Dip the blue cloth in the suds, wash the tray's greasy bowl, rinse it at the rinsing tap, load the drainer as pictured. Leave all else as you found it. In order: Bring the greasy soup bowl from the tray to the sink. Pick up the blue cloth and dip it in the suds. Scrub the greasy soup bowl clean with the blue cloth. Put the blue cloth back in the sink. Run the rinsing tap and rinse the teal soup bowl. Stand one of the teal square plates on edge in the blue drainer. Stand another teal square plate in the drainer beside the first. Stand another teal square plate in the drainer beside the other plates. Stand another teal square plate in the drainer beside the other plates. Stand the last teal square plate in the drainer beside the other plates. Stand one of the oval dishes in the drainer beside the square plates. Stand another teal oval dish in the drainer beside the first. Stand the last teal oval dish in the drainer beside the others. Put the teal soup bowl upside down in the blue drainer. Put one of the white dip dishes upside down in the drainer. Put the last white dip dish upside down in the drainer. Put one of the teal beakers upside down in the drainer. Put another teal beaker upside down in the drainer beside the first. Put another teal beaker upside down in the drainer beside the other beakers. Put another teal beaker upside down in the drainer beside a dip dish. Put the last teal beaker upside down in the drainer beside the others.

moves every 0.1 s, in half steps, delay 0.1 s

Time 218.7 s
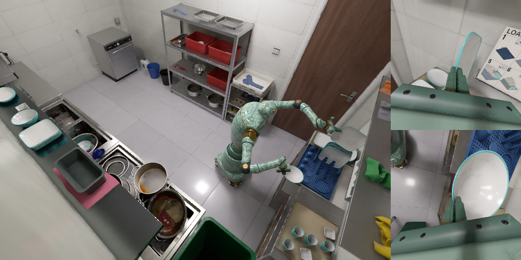C550 R700879444541591499591459487003e608849440 L824821514596521480478507403003e758815596

L443506422522506482500
L455532441515504487500
L473560464510502490500
L489588485
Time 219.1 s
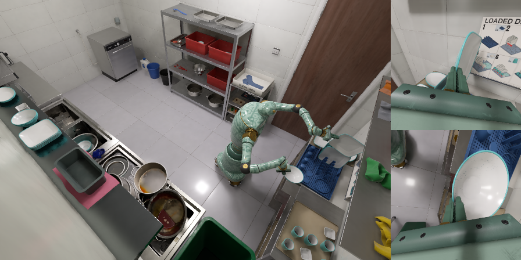C550 R700879444541591499590459487003e608849440 L814830500597514480477522405003e754818584

L498604498e510544494
L501604504
L499594504
L499572504500500500500
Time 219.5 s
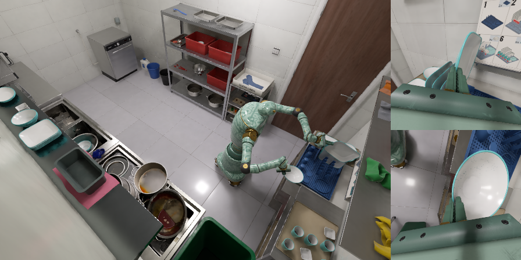C550 R700879444541591499590459487003e608849440 L815850500597514480477522405003e756828583

L500550502
L500520502
L498504502
hold
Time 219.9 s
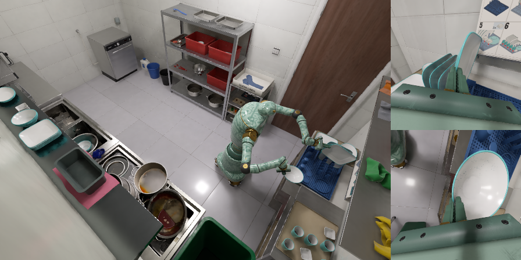C550 R700879444541591499590459487003e608849440 L815857500597515480477523405003e756832582

hold
hold
L501504504497500493500
L503514505494500490500
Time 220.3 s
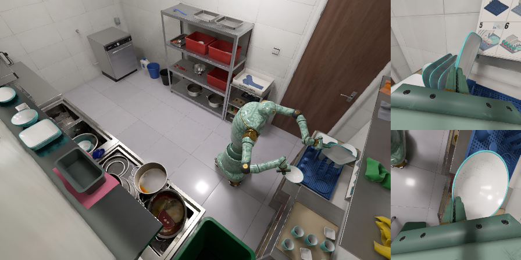C550 R700879444541591499590459487003e608849440 L815857501597513480477522405003e756833582

L505530507490500488500
L506544510487500485500
L504554509487500485500
L501560506489500485500
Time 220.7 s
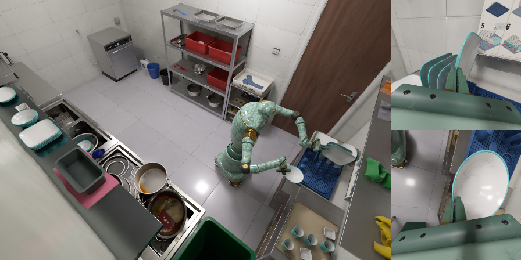C550 R700879444541591499591459487003e608849440 L816868502598501479479516404003e756841582

L500564502490502488500e489546485
L500566502492502490500
L503562507489500496500
L504558511485500501500
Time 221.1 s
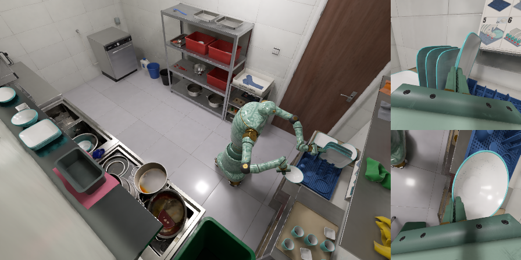C550 R700879444541591499590459487003e608849440 L817882503597494478478509403003e754851579

L508546512484500507500
L511536515488498508500
L509522514490498506500
L506510511495498503517
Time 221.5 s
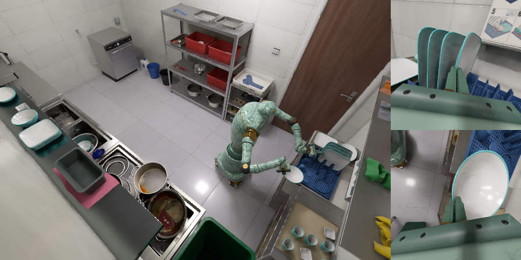C550 R700879444541591499590459487003e608849440 L818889504597498477477500403003e753856580

L504504509
hold
L500500502
hold
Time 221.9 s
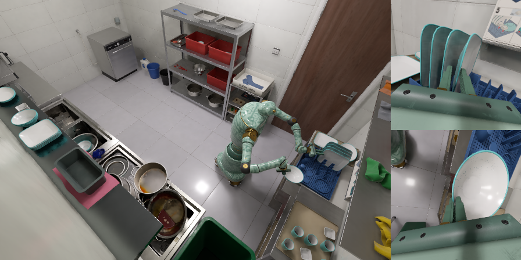C550 R700879444541591499591459487003e608849440 L819890505598499478478499402020e753857580

hold
hold
L485500503
L468498507500500502500
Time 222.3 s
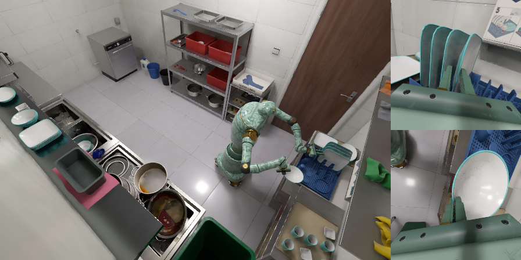C550 R700879444541591499590459487003e608849440 L818890505598499478478499402020e754857581

L457494521497500503500
L455486537490500506500e526488542
L473474558483500513500
L498460577475498519500
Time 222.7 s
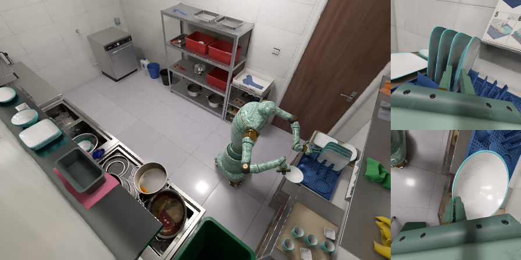C550 R700879444541591499590459487003e608849440 L810886515597504478478489403020e759854590

L518450590468498524500
L528450596465498527500
L532462597463498529500e522460617
L533482595463500531496
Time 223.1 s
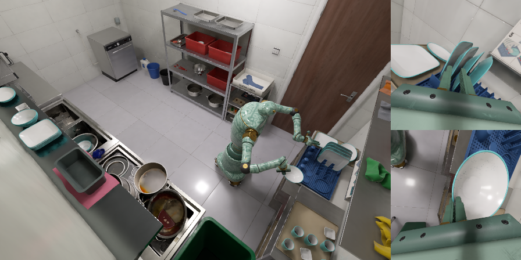C550 R700879444541591499590459487003e608849440 L815878535595518476484461409020e766847614

L536512592460500532500
L536538588460498532500
L535556585460498532500
L535562585458500534500
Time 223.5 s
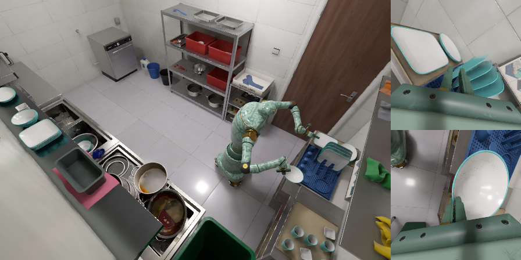C550 R700879444541591499590459487003e608849440 L823887553589533469498434425016e765847636

L535564585458500534500e473510588
L533562583460500534500e471506578
L533560583460500534500e471508569
L533562583460500534500e471512559
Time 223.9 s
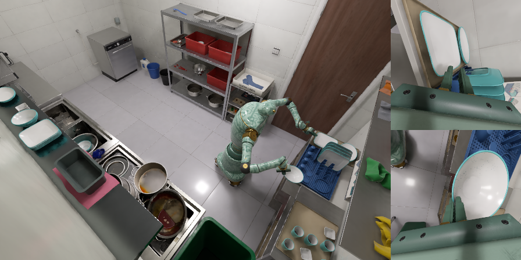C550 R700879444541591499590459487003e608849440 L829899568581542459515418445016e759850653

L532558579460500532500e473514547
L529552574463500529500
L521540556473500523500
L514526538480500516500
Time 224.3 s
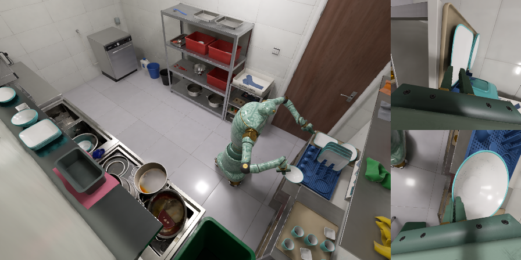C550 R700879444541591499590459487003e608849440 L836911584571547447535412469016e754853661

L506512520
L500504508497500503500
hold
hold
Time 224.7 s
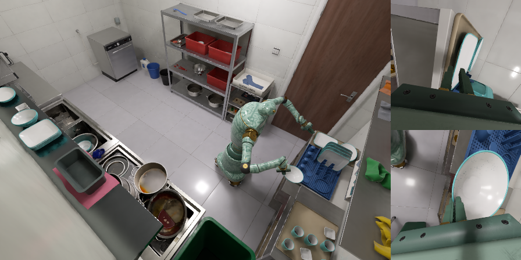C550 R700879444541591499590459487003e608849440 L837912586570547446537412471016e753854662

hold
hold
hold
Le498510502
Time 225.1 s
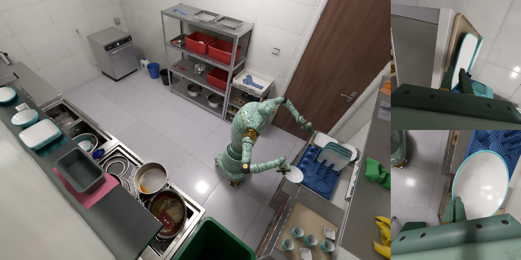C550 R700879444541591499590459487003e608849440 L837912586570547446537412471016e753854662

L500498500e493522505
L500498500e490526506
Le489528506
Le489528504
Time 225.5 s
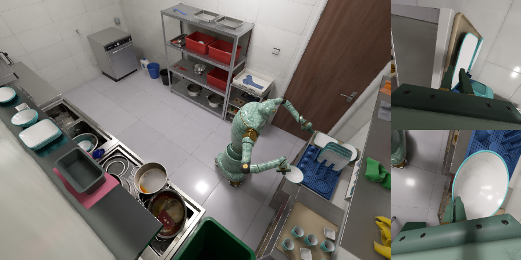C550 R700879444541591499590459487003e608849440 L837912585569547446538412471016e751859663

Le487530503
Le487532503
L500500502500500498500e487534501
L500498500e486536499
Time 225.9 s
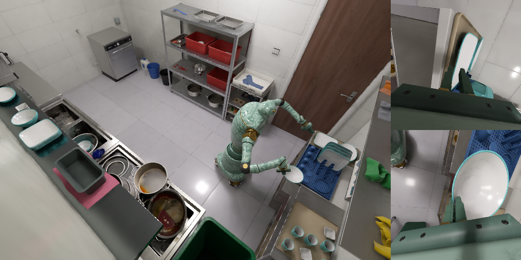C550 R700879444541591499591459487003e608849440 L837912586570547446537412471016e749865664

Le484540497
Le483542494
hold
hold
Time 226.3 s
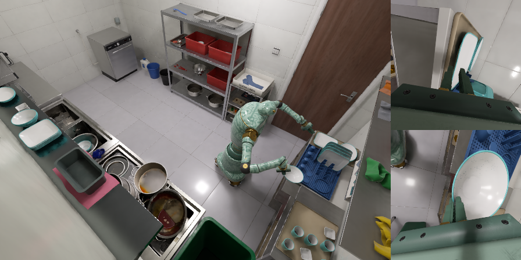C550 R700879444541591499590459487003e608849440 L837912585570547446537412471016e746872663

hold
L500500500500500500497
L505502497500500500497e502508492
L512506492502500502500
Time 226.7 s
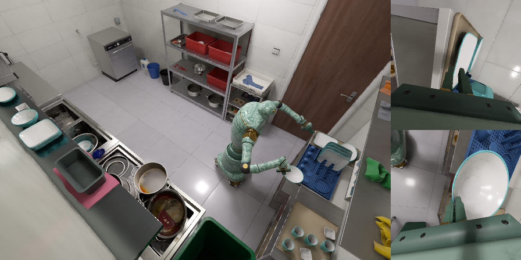C550 R700879444541591499590459487003e608849440 L837912585570547446537412471013e746873662

L519512488502502502500
L526512483502502502500
L527514481502502502500
L525514481502502502500
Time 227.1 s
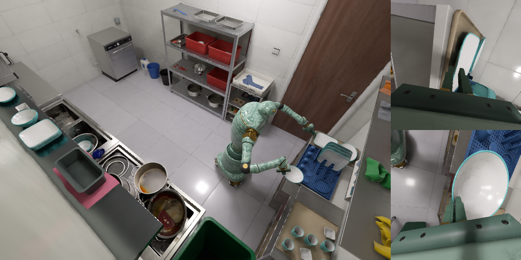C550 R700879444541591499590459487003e608849440 L842916582568549445538413469013e750873656

L521512486
L517512487
L512508490
L508506493
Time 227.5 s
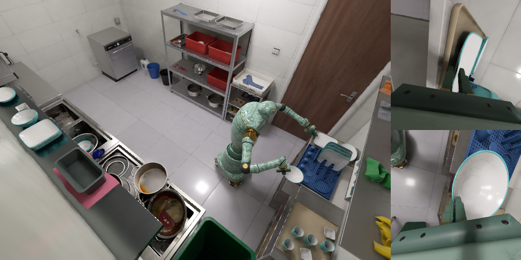C550 R700879444541591499590459487003e608849440 L846918578567550445539413469013e752873650

hold
hold
L500498502
L500498502500500500487
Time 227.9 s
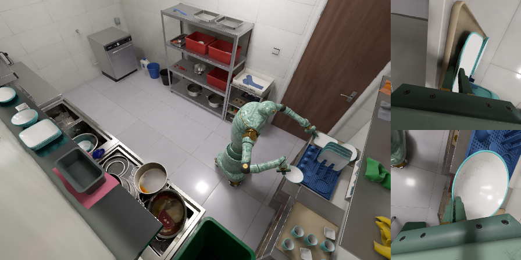C550 R700879444541591499590459487003e608849440 L847919578567550445539413469013e753874650

hold
hold
hold
L498500502
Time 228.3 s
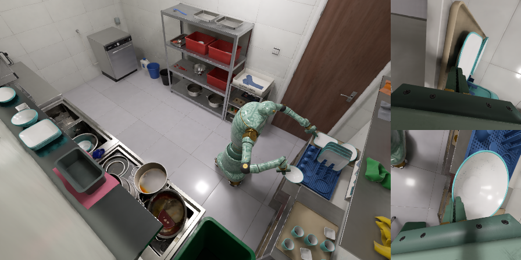C550 R700879444541591499590459487003e608849440 L847918578567549445538413469003e753873650

L498490502
L495476503500500500500
L495450505498500498500
L495426505495500495500
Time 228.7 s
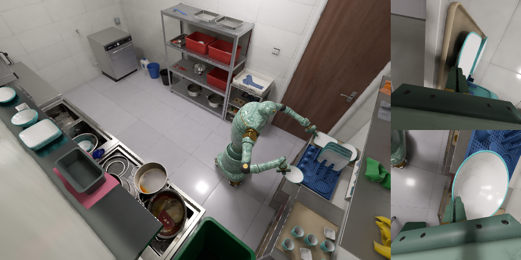C550 R700879444541591499591459487003e608849440 L846914579567550446539413468003e753872652

L490410506495500495500
L486408509
L486422509497500497500
L490444506
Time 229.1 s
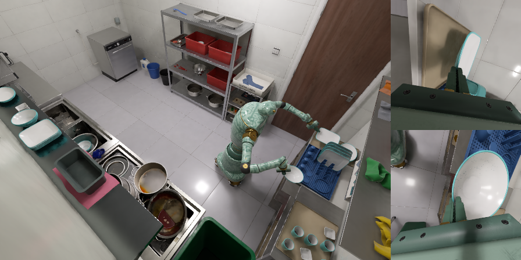C550 R700879444541591499590459487003e608849440 L844896581568548445537412469003e752865658

L495468503
hold
hold
hold
